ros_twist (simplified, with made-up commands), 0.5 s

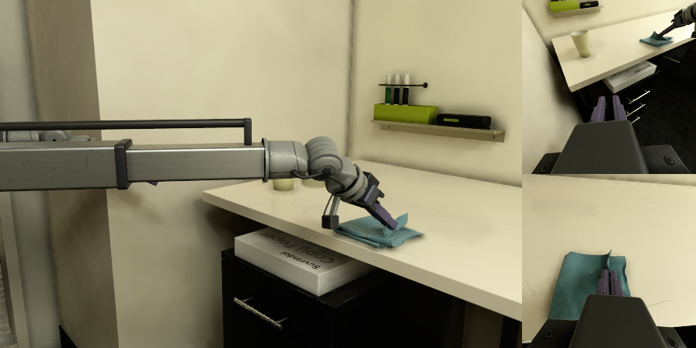R 906 -649 772, 76 -9 -64, -12 -99 0, 2. L 641 -145 814, 78 -42 -47, -47 -88 0, 13. Camera 149 -1140 1068, 63 74 -22, 76 -65 0

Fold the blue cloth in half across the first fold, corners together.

right_twist: {linear: {x: -0.001, y: -0.009, z: -0.004}, angular: {x: 0.00, y: 0.02, z: 0.00}}
right_gripper: {position: 0.013}
left_twist: {linear: {x: 0.000, y: 0.000, z: 0.000}, angular: {x: 0.00, y: 0.00, z: 0.00}}
left_gripper: {position: 0.013}
